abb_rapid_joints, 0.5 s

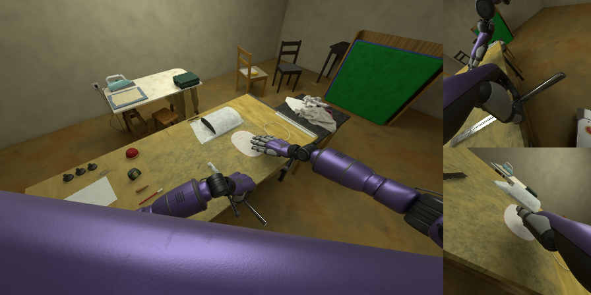R joints 46 36 -71 75 61 -25 -6, 843 -218 794, 14 12 -98, 74 65 18, 50, tips 98 182 130, 46 246 176, 8 268 179, -31 254 171, -70 215 149. L joints 16 16 -57 106 13 -63 19, 516 -61 800, -2 -5 -100, -73 68 -2, 4, tips 29 -57 196, 31 -98 198, 11 -76 115, -17 -71 103, -38 -71 93. Torso joints 677. Head 8 48. Camera 113 11 1712, 65 9 -75, 14 -99 0
T_ROB_R: MoveAbsJ [45.5,35.6,-70.7,75.3,61.1,-25.1,-5.6], vmax, fine, tool0;
T_ROB_R: g_MoveTo 49.5;
T_ROB_R: Set_thumb [97.8,181.5,130.0];
T_ROB_R: Set_index [46.0,246.2,175.9];
T_ROB_R: Set_middle [7.6,268.2,178.5];
T_ROB_R: Set_ring [-30.9,253.6,170.6];
T_ROB_R: Set_little [-69.8,215.0,148.7];
T_ROB_L: MoveAbsJ [15.8,16.3,-56.8,106.2,12.7,-63.0,19.0], vmax, fine, tool0;
T_ROB_L: g_MoveTo 4.3;
T_ROB_L: Set_thumb [29.2,-56.9,195.5];
T_ROB_L: Set_index [31.3,-98.3,197.6];
T_ROB_L: Set_middle [11.2,-76.5,114.7];
T_ROB_L: Set_ring [-17.4,-71.1,102.6];
T_ROB_L: Set_little [-37.8,-71.4,92.9];
Set_torso [676.8];
Set_head [8.1,47.9];

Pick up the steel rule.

T_ROB_R: MoveAbsJ [45.5,35.5,-70.7,75.2,61.1,-25.1,-5.6], vmax, fine, tool0;
T_ROB_R: g_MoveTo 49.7;
T_ROB_R: Set_thumb [97.5,181.6,130.0];
T_ROB_R: Set_index [46.6,251.0,169.4];
T_ROB_R: Set_middle [7.6,268.3,178.4];
T_ROB_R: Set_ring [-31.0,253.2,170.9];
T_ROB_R: Set_little [-69.9,215.0,148.7];
T_ROB_L: MoveAbsJ [16.2,16.5,-57.0,106.9,12.9,-63.8,19.4], vmax, fine, tool0;
T_ROB_L: g_MoveTo 0.0;
T_ROB_L: Set_thumb [29.3,-61.6,194.4];
T_ROB_L: Set_index [31.3,-94.3,196.5];
T_ROB_L: Set_middle [11.2,-77.9,113.2];
T_ROB_L: Set_ring [-17.7,-74.4,100.2];
T_ROB_L: Set_little [-37.5,-72.1,91.0];
Set_head [8.0,47.9];
